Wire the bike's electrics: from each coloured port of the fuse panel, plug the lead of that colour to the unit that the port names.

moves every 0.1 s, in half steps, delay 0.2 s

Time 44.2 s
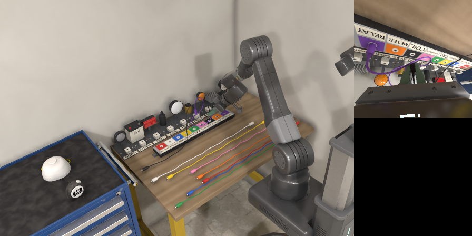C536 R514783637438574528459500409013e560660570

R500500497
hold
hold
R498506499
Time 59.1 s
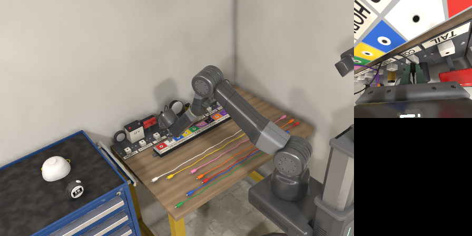C536 R460790629494573569400500491013e510679551

R501498498500500500500
hold
hold
hold
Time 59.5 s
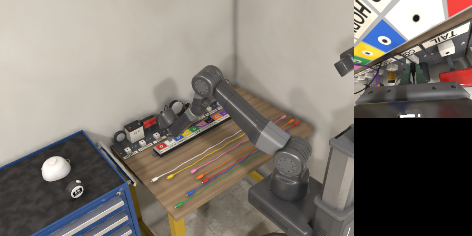C536 R460790629494573568400501491013e510679551

R503498500500500500510
R503498500500500500509
hold
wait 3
R501494496499500502510
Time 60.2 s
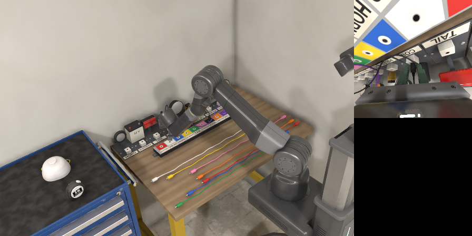C536 R460790629494573568400501491022e510679551

R502484491
R504470485497500500500
R505454478496502499500
R504438473490508500500
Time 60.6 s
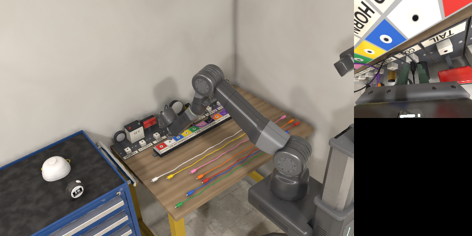C536 R460786627494574567400500491032e511676549

R505428468483514499500
R505426463476516498500
R504428457472518500500
R501430449470520502500
